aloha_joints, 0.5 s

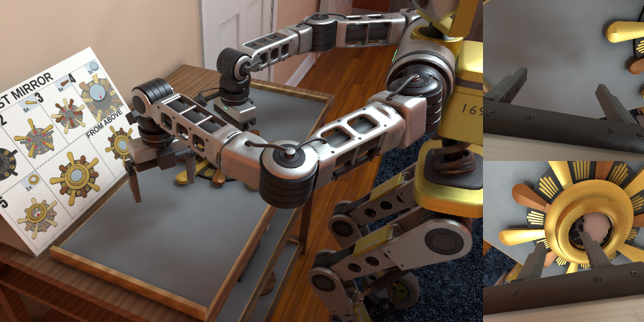R joints 87 -24 -88 47 -94 91 12, 429 180 856, 0 0 -100, 86 -51 0, 57. L joints 78 62 -71 80 -97 97 -19, 485 411 874, 0 0 -100, -59 -81 0, 110. Torso joints 319. Base. Camera 63 972 1457, 32 -73 -60, -91 -41 1
[1.363, 1.080, -1.233, 1.402, -1.695, 1.702, -0.331, 1.00, 1.525, -0.410, -1.529, 0.823, -1.643, 1.584, 0.202, 0.52, 0.319, 0.000, 0.000, 0.000]

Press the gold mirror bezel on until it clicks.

[1.364, 1.080, -1.233, 1.402, -1.695, 1.702, -0.331, 1.00, 1.530, -0.392, -1.532, 0.714, -1.639, 1.577, 0.072, 0.88, 0.319, 0.000, 0.000, 0.000]
